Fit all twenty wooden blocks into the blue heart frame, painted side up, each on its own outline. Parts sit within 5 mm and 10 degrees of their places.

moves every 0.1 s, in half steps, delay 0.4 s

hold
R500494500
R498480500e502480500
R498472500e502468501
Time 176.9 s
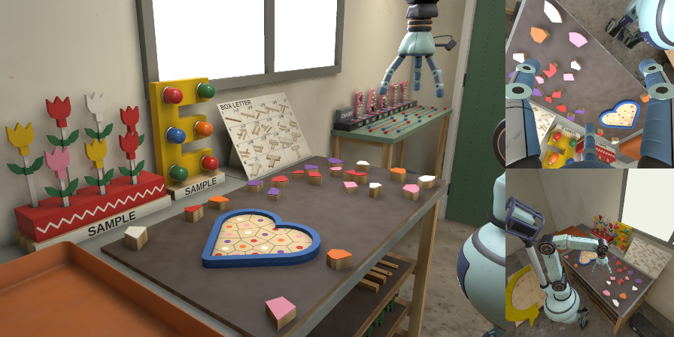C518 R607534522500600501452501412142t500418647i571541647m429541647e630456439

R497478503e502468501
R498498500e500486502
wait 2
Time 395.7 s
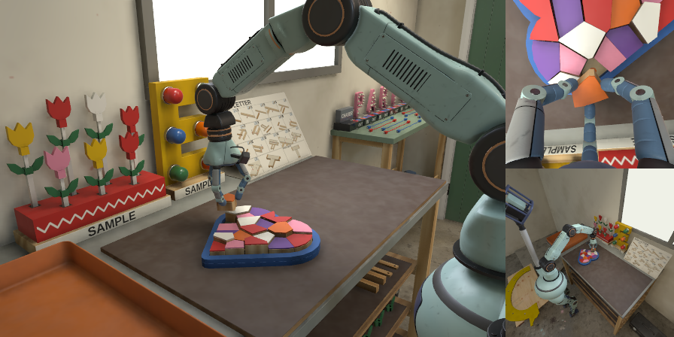C518 R480595482507600497404506474038t500472646i523513646m476514646e538491439

R500500500500498500500
hold
hold
R498502499
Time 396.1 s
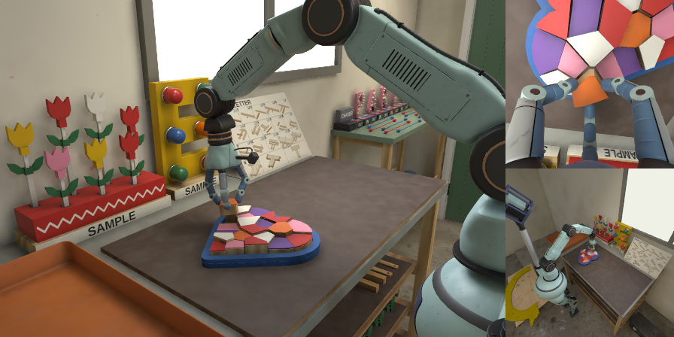C518 R481596480509600496414506450038t500472646i523513646m476514646e537491439

R496504499
R496508501
R500514500t500506499m505494498
R500520500
R500524500
R500526500t500505498i496497499m504496498
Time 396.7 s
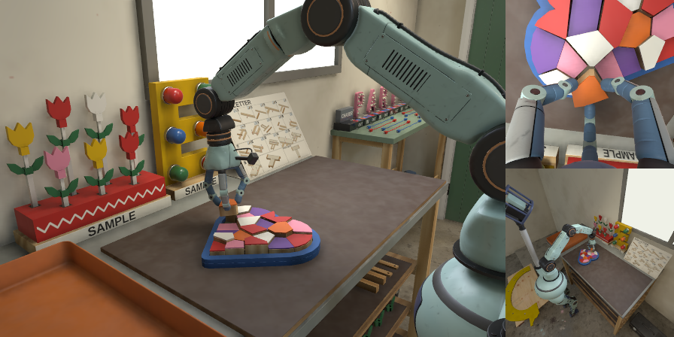C518 R481597479509600496414505450038t500472646i523513646m476514646e537491439

R500526500t500504498i498498499m503497498
R500522500t500505498
R500516500i498497499
Ri497497499m504497499
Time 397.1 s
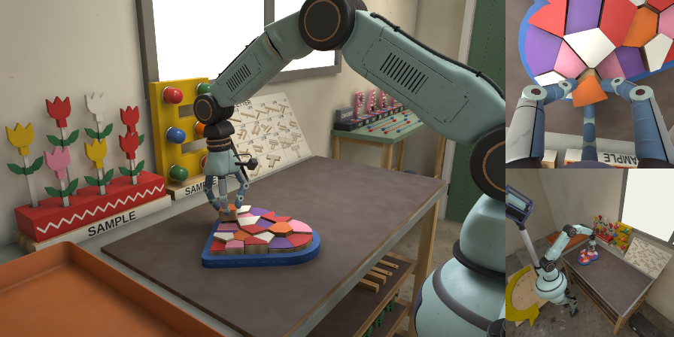C518 R480601479509600496414506450039t500472647i522513646m475513646e536494439

Rt500506498i496496498m505496498
R500502500t500507498i495496498m506496498
hold
hold
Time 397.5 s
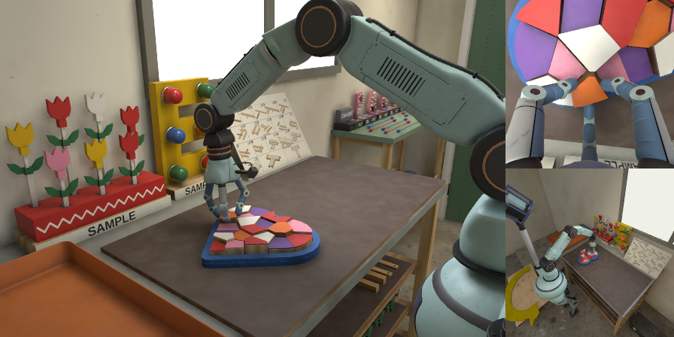C518 R480606479509600496414506450039t500472647i523513646m475513646e534496440

Rt500506498
Rt500503499i498498499m503498499
Rt500500501i499500500m500499500
Rt500498500i502501500m498501500
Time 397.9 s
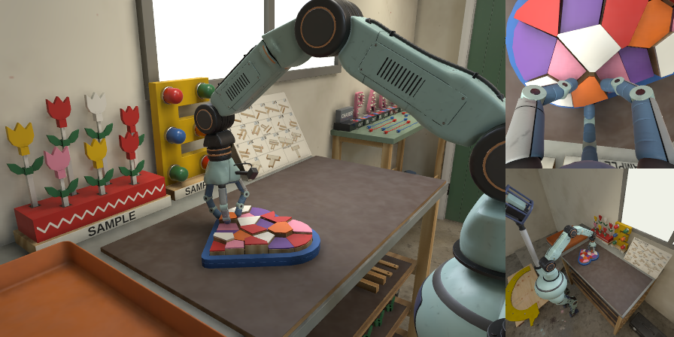C518 R480606479509600496414505450038t500472646i522513646m475514646e534496440

Rt500496500i504502500m496502500
hold
Rm499501500
Rt500498500m501500500
Rm501499500
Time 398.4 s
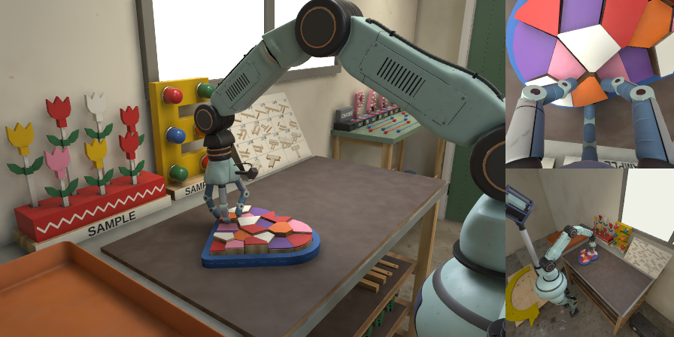C518 R480606479509600496414505450041t500471647i523513646m474514646e534496440

R502500500
R505500497i501501501
R507500496
R507500496
Ri502501500
